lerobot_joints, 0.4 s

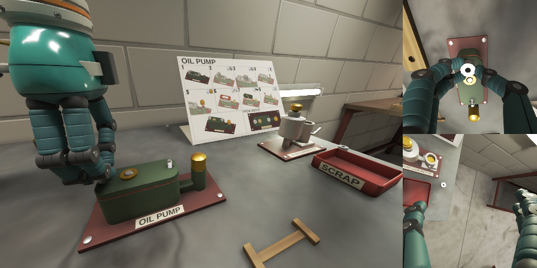R joints 60 97 -11 118 -99 96 -92, 474 -410 1134, 53 -20 -82, 51 -70 50, 126, tips 0 -75 146, 12 74 147, -12 74 147. L joints 89 61 -66 131 -91 91 102, 351 130 914, 0 0 -100, 98 22 0, 11, tips 0 14 145, 12 -15 147, -12 -13 147. Torso joints 446. Base. Camera 198 -2 1023, 92 -1 -39, -2 -100 0
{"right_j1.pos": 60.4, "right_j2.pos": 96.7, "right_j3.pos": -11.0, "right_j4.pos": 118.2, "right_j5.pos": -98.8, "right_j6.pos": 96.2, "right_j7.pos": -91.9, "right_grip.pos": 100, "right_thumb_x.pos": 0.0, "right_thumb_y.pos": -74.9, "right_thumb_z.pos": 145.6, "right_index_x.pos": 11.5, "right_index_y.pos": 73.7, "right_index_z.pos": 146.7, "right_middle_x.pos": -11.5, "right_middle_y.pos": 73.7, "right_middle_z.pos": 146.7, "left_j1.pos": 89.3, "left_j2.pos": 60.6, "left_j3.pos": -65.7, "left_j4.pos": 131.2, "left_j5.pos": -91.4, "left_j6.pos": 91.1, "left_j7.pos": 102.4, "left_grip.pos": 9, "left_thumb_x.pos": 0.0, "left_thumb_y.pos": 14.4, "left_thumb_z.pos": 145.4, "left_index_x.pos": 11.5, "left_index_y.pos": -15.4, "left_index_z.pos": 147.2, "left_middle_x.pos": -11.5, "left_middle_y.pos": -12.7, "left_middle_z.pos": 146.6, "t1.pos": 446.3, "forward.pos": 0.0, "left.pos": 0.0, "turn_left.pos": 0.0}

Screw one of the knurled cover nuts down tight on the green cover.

{"right_j1.pos": 60.7, "right_j2.pos": 96.4, "right_j3.pos": -11.2, "right_j4.pos": 118.2, "right_j5.pos": -99.0, "right_j6.pos": 96.4, "right_j7.pos": -91.9, "right_grip.pos": 100, "right_thumb_x.pos": 0.0, "right_thumb_y.pos": -74.9, "right_thumb_z.pos": 145.6, "right_index_x.pos": 11.5, "right_index_y.pos": 73.6, "right_index_z.pos": 146.8, "right_middle_x.pos": -11.5, "right_middle_y.pos": 73.6, "right_middle_z.pos": 146.8, "left_j1.pos": 88.9, "left_j2.pos": 60.5, "left_j3.pos": -65.1, "left_j4.pos": 131.2, "left_j5.pos": -91.5, "left_j6.pos": 91.5, "left_j7.pos": 47.7, "left_grip.pos": 0, "left_thumb_x.pos": 0.0, "left_thumb_y.pos": -0.4, "left_thumb_z.pos": 138.5, "left_index_x.pos": 11.5, "left_index_y.pos": -0.6, "left_index_z.pos": 141.2, "left_middle_x.pos": -11.5, "left_middle_y.pos": -1.8, "left_middle_z.pos": 142.6, "t1.pos": 446.2, "forward.pos": 0.0, "left.pos": -0.1, "turn_left.pos": 0.0}
